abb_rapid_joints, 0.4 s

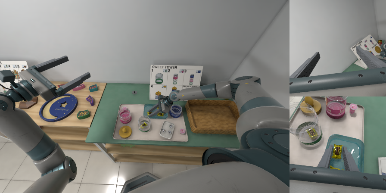R joints 58 55 -100 94 -78 25 -52, 561 -242 827, 20 59 -78, 94 -33 0, 34. L joints 30 4 10 127 64 -85 145, 623 103 1296, 59 -80 -7, -79 -56 -24, 128. Torso joints 858. Camera 128 -29 1580, 61 -23 -76, -36 -93 0
T_ROB_R: MoveAbsJ [58.2,55.4,-99.5,93.8,-77.6,25.1,-52.4], vmax, fine, tool0;
T_ROB_R: g_MoveTo 34.2;
T_ROB_L: MoveAbsJ [29.8,4.4,9.6,127.3,64.2,-85.0,145.2], vmax, fine, tool0;
T_ROB_L: g_MoveTo 128.0;
Set_torso [857.9];

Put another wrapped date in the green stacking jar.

T_ROB_R: MoveAbsJ [67.9,57.3,-104.4,106.2,-102.5,28.2,-16.1], vmax, fine, tool0;
T_ROB_R: g_MoveTo 28.3;
T_ROB_L: MoveAbsJ [29.7,4.4,9.7,127.3,64.3,-84.9,145.2], vmax, fine, tool0;
